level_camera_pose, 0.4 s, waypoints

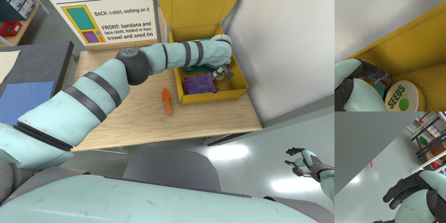R 513 548 6, 0 100 -1, 57 1 82, 30, tips 13 18 105, 18 61 106, 3 61 106. L 243 456 390, 0 100 0, -73 0 -69, 67, tips 13 1 104, 18 -79 106, 3 -79 105. Base. Head 7 55. Camera 1270, -2 92 38, 100 3 0
R628637252500600499557501582030t500500500i500500500m500500500 L561614347500600500427500431067t500500500i500500500m500500500 B500500500 E500500

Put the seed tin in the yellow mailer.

R628637252500600499557501582031 L560607348500600499427500431067t500499500
